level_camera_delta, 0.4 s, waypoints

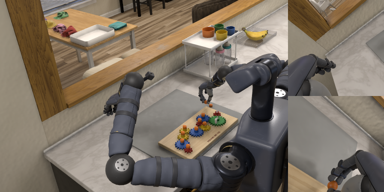R 232 1039 1606, 0 100 1, -71 -1 71, 11, tips 15 33 124, 24 58 126, 6 61 125, -10 42 57, -22 41 51. L -159 789 1158, 0 100 0, 72 0 -69, 96, tips 15 12 123, 21 -106 124, 4 -106 125, -13 -107 122, -28 -104 102. Base. Camera 1109, -5 52 85, 100 10 0

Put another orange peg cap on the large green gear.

R521485418500466500489t501511497i499494498m500495498r499502498l500501500 L500500500 B500500500
